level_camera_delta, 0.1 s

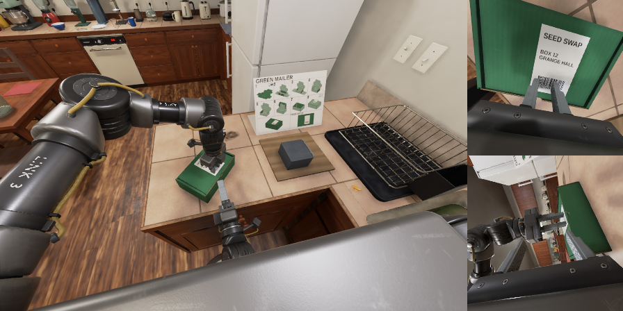R -41 507 242, -26 0 97, 0 100 0, 80. L -79 562 372, -3 100 2, 49 0 87, 25. Head -12 52. Camera 647, 0 79 62, 100 0 0

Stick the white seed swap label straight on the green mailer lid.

R500500502500500500500 L500509501500500500499
